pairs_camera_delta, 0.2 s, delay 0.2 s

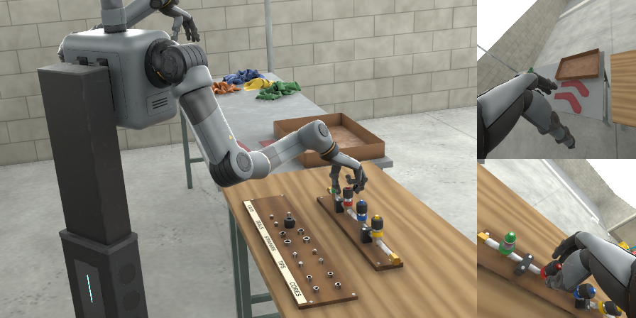R 340 93 1863, 7 95 31, 98 -12 13, 40, tips 17 18 123, 26 74 125, 6 75 125, -13 40 66. L -196 -430 2168, 7 94 33, -61 30 -73, 96, tips 17 13 122, 29 -106 123, 6 -107 125, -18 -107 121. Base. Camera 841, -7 -94 -34

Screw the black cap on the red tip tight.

R: position x=+1 y=-1 z=-1 rotation rx=-2.5 ry=-44.9 rz=-15.3 thumb thumb_x=+0 thumb_y=+0 thumb_z=+0 index index_x=+0 index_y=+0 index_z=+0 middle middle_x=+0 middle_y=+0 middle_z=+0 ring ring_x=+0 ring_y=+0 ring_z=+0 | L: position x=+0 y=+0 z=+0 rotation rx=+0.1 ry=+0.0 rz=+0.0 | base forward=+0 left=+0 turn_left=+0.0
